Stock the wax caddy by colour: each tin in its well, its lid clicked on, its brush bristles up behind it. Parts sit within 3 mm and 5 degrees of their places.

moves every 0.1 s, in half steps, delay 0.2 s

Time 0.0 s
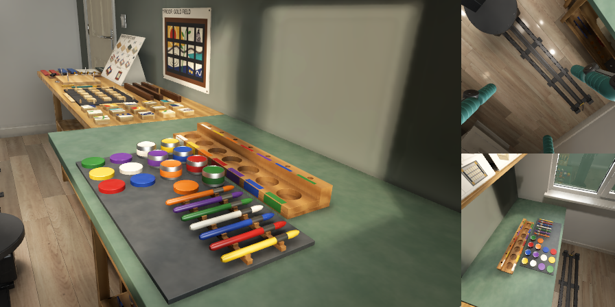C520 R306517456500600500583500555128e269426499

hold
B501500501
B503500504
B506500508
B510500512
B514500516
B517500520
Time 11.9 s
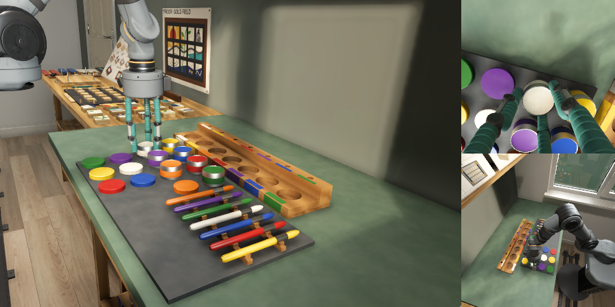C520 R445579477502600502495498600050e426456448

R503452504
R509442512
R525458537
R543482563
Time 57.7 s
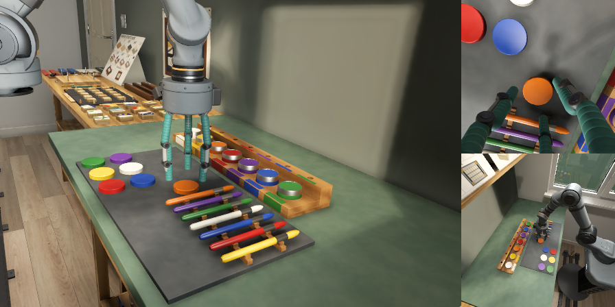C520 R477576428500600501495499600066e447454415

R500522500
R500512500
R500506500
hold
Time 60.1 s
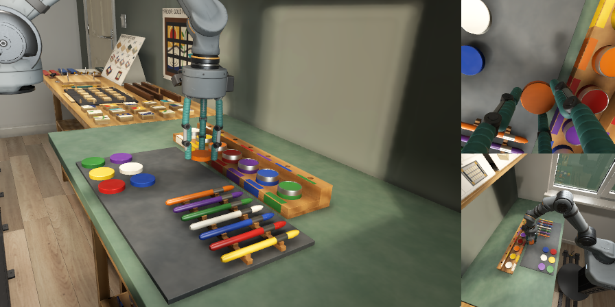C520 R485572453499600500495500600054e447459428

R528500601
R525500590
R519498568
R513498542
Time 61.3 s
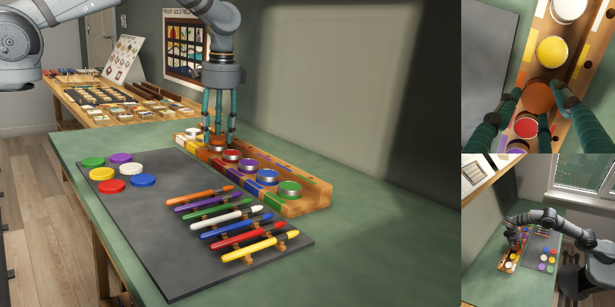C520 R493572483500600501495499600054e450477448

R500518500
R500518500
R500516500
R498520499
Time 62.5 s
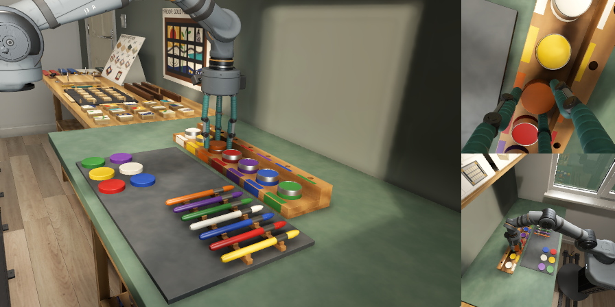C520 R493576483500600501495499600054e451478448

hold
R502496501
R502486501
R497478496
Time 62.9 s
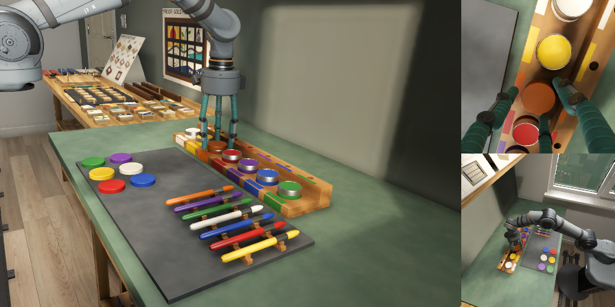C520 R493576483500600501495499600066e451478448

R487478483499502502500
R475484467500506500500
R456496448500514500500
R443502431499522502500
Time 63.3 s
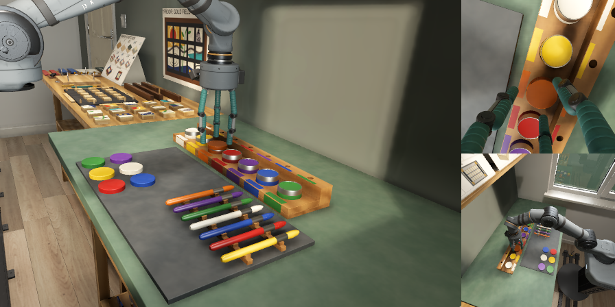C520 R492572482500600501495499600066e450475447

R436504422499528502500
R433506419499532502500
R434508417499532502500
R434508417496530503500
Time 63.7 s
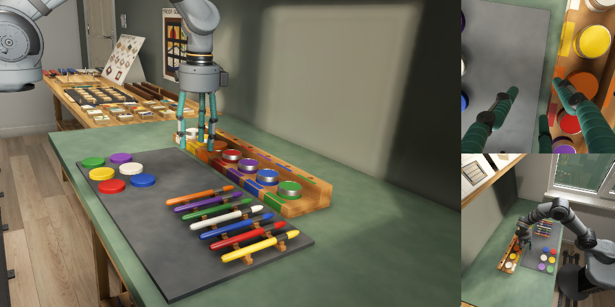C520 R479572466501600502514498599066e444461439

R432506418496530503500
R432506421498530503500
R436506422498528503500
R444506429498524503500
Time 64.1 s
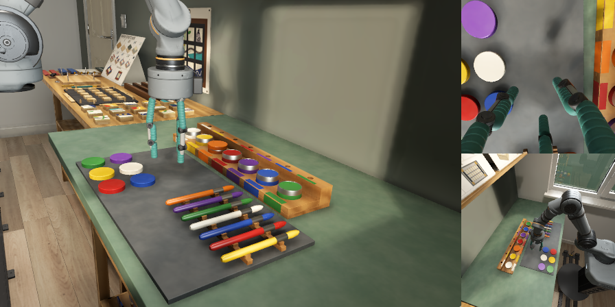C520 R464573449501600502537498593066e437452430

R458506449499514502500
R474504469497506501500
R487502486
hold
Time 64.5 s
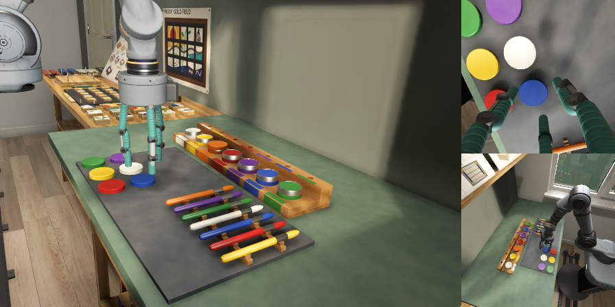C520 R453575436501600502550498587066e432447423

hold
R500500500
hold
R500506500
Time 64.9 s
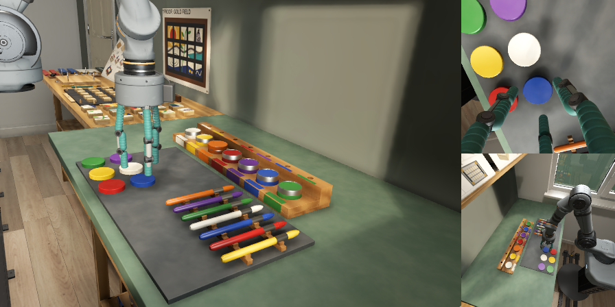C520 R452575435500600501550499586066e432447423

R498514499
R498524499
R500528500
R500526500
R500520500
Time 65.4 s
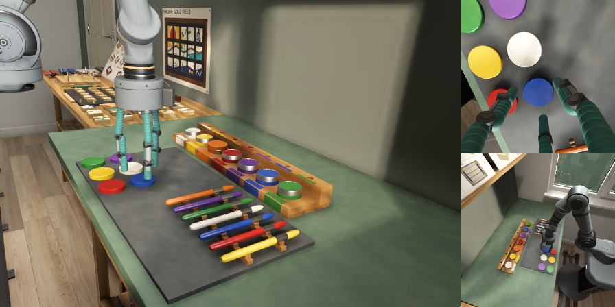C520 R452578435500600500550500586066e434448424

R500512500
R500506500
hold
hold
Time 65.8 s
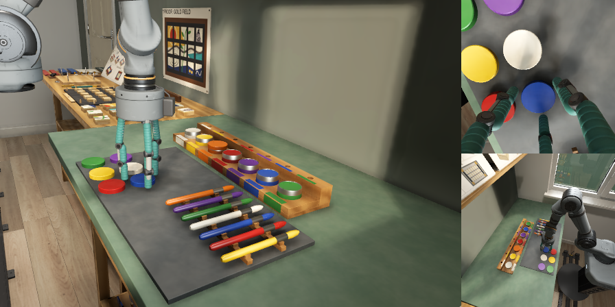C520 R452582435500600500550500586066e438452427

R500500500500500500460
R500500500500500500460
R500500500500500500460
R500500500500500500460
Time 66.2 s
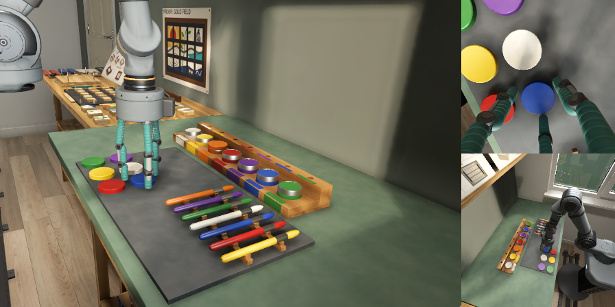C520 R452582435500600500550500586064e439452427

R500500500500500500490
R500500500500500500490
R500498500500500500490
R503486499
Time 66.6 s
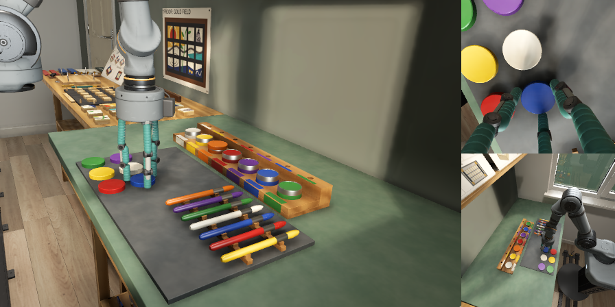C520 R452582435500600500550500586055e439452427

R510470499
R534458501500494500500
R563454503500488500500e499488461
R589468502500482500500
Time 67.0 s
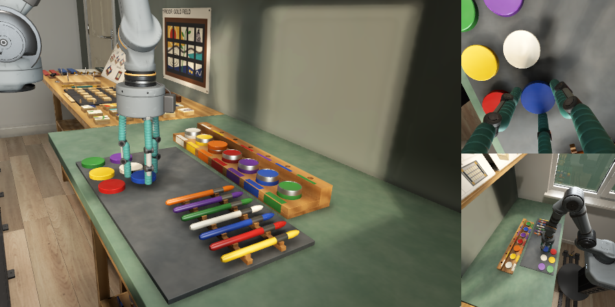C520 R452580435500600500550500586054e436450425

R605486502502476501500
R610496505502472501500
R610498505501472498500
R610498505502472497500
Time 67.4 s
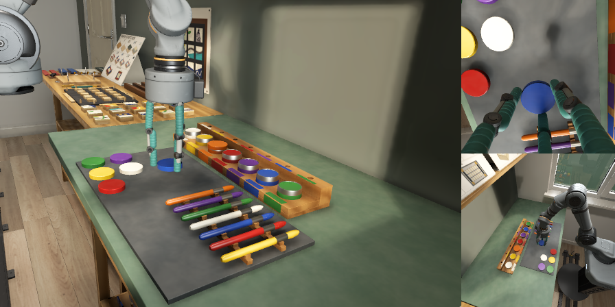C520 R470572435500600501538500592054e441450418

R611500503502472497500
R611500503499470497500
R610500505499470497500
R607498505502474497500
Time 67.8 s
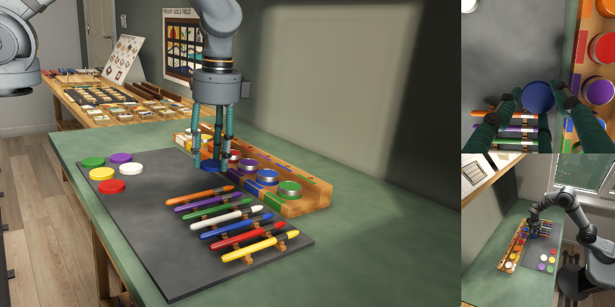C520 R494572435499600501518499598054e454460417

R599498503502478497500
R574500503502486497500
R546500503
R524498502500498496500
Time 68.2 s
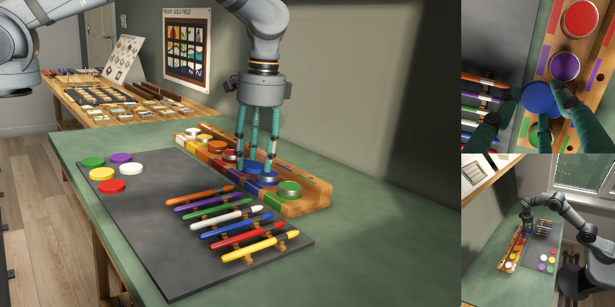C520 R517571435498600500498500600054e466476417

hold
hold
hold
R501506503
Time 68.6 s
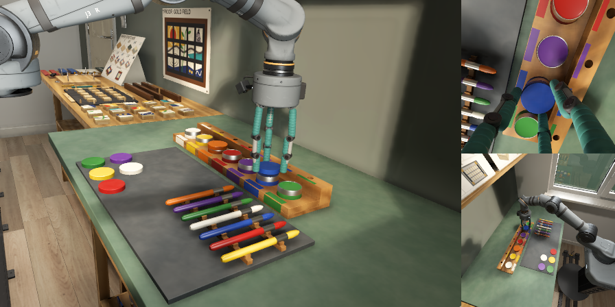C520 R523571435500600501495499600054e469481417

R501512503
R502514501
R500516500
R500518500
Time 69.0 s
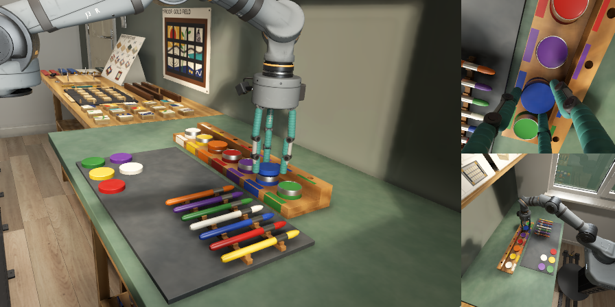C520 R523573436500600501495499600054e469482417

R500518500
R500516500
R500520500
R500520500
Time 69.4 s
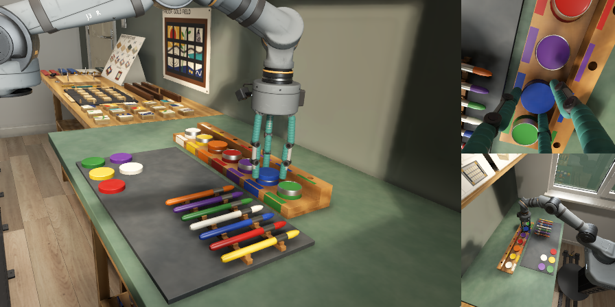C520 R523575436501600501495499600054e470483418

hold
hold
R500510500
R500502500
R500500500
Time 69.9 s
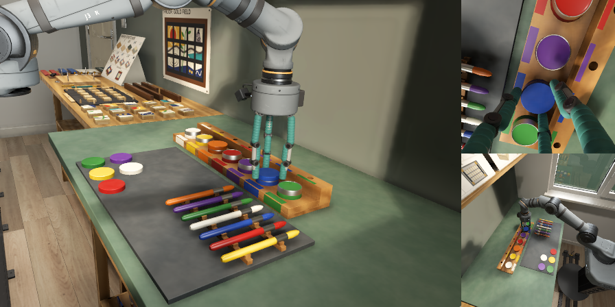C520 R523576436501600501495499600054e470484418

R500500500502500501512
hold
hold
hold
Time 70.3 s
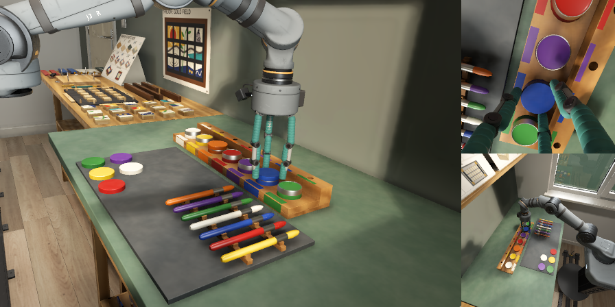C520 R523576436500600501495499600055e470483417

R500498500
R500486500
R497476501
R479476504
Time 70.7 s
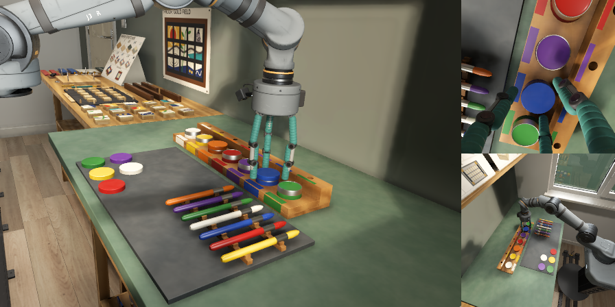C520 R523575436500600501495499600067e470483417

R454486508
R429494515
R411500516
R401502517
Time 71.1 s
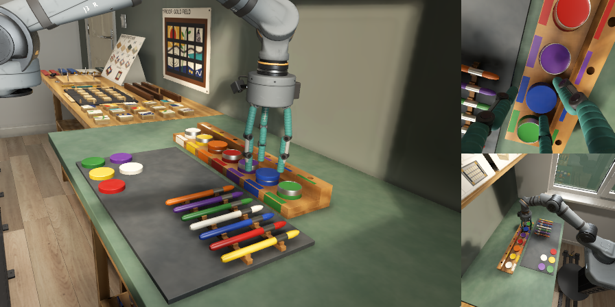C520 R518571436500600501495499600067e466476417

R396504517500500500500
R393504518
R393504518
R396504517
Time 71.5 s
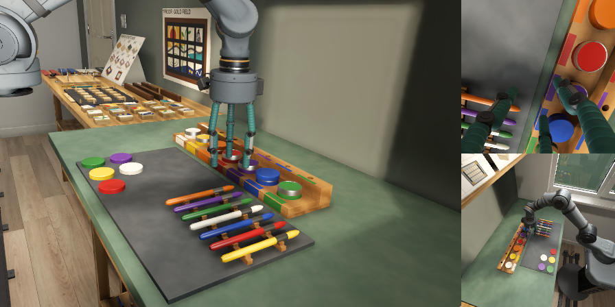C520 R498572441502600502495498600067e455462420

R399506516499500502500
R396504517
R396504517
R395504519
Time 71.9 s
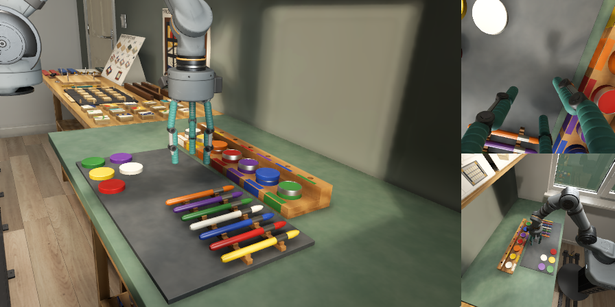C520 R475573445502600502495498600067e442453424

R398504518
R398504518500500500500
R401504517
R415504516
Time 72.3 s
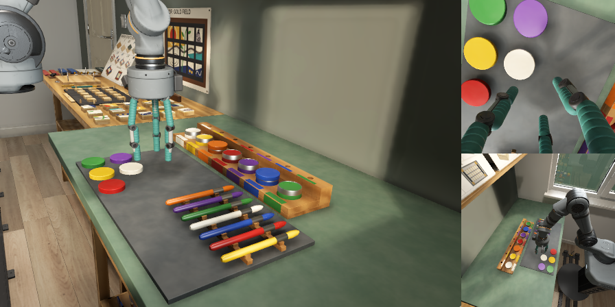C520 R453573450502600502495498600067e430448429

R430504514e465496513
R436504512e472500500
R428502510e468502496
R418502511e462502499
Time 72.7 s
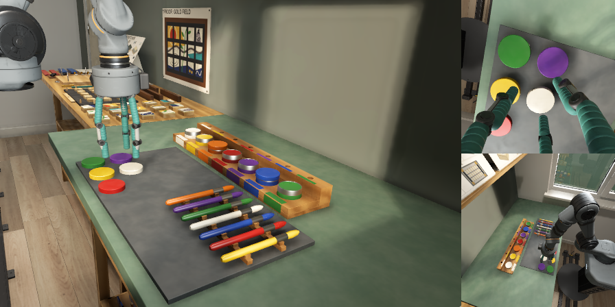C520 R434574454503600502495498600067e419446434

R430502511502500501500e465502501
R454502508e476502502
R476502505e490502501
hold
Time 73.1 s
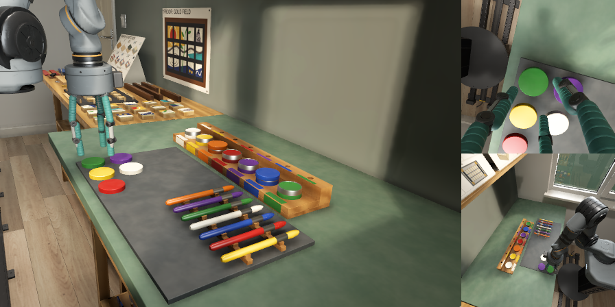C520 R418575457503600503495498600067e411446434

hold
hold
R500508500
R500516500
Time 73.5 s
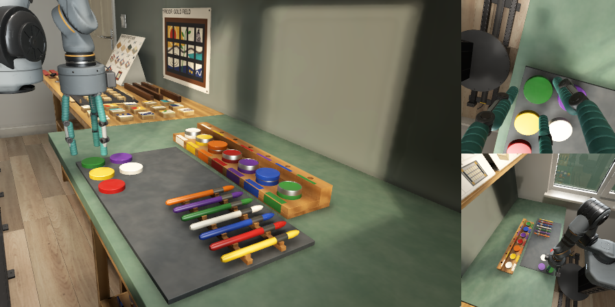C520 R415575457503600503495497600067e410446434

R502522501e507518513
R501526503e507524513
R500526500e505520516
R500522500e504518514
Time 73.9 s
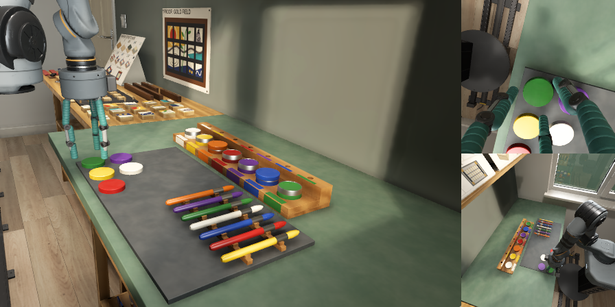C520 R416578458502600503495497600067e410448437

R500514500500500500500e503510504
R500506500e501506498
Re501500498
hold
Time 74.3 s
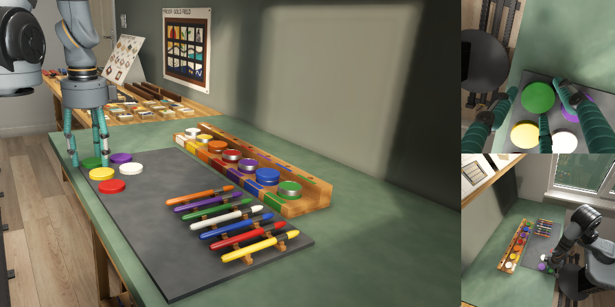C520 R416583458502600503495498600067e411452439

hold
R500500500500500500460
R500500500500500500460
R500500500500500500460
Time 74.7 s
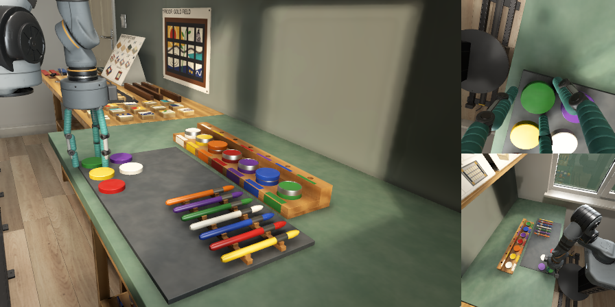C520 R416583458502600503495497600067e411452439

R500500500500500500460
R500500500500500500460
R500500500500500500490
R500500500500500500490
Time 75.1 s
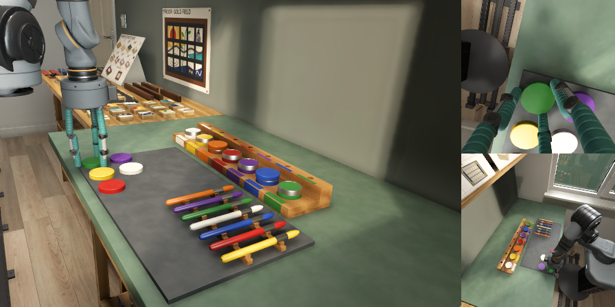C520 R416583458502600503495497600055e411452439

R500500500500500500490
R500498500
R501486498e500494479
R505472498e502484464
